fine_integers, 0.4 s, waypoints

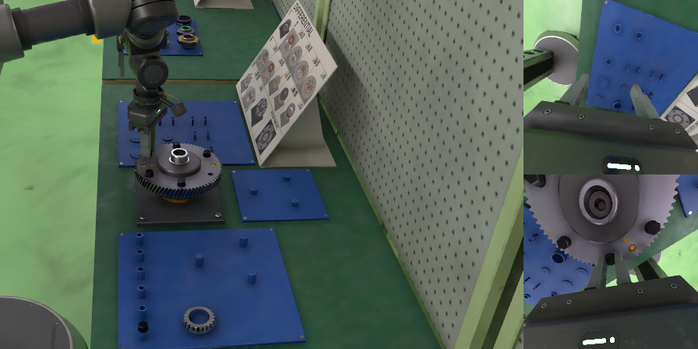R 445 -1 106, 0 -1 -100, -44 -90 1, 16. L 431 300 161, 0 0 -100, 100 4 0, 75. Base. Camera 396 -1419 987, 19 81 -55, 98 -17 9
44541,-60,10638,30545,-7106,-10,1580,43071,30046,16064,-21721,-22679,33,7458,0,0,0

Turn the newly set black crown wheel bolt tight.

44546,-63,10611,23383,-20931,-22,893,43083,30013,16074,-21720,-22679,33,7458,-3,-1,0
